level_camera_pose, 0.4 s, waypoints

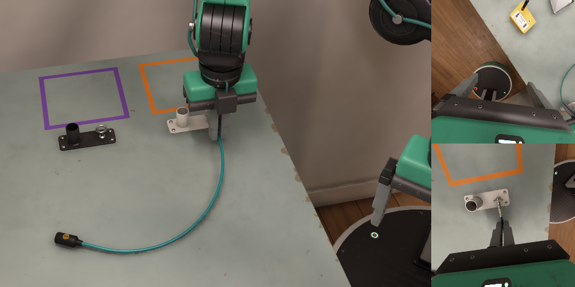R 33 782 824, 0 100 0, 96 0 27, 4. L 270 613 479, 0 100 0, -86 0 50, 110. Camera 812, 3 70 71, 100 -4 0
R508695456500600500596500527004 L568653370500600500414500550110

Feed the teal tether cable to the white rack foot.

R506696463500600500596500527000
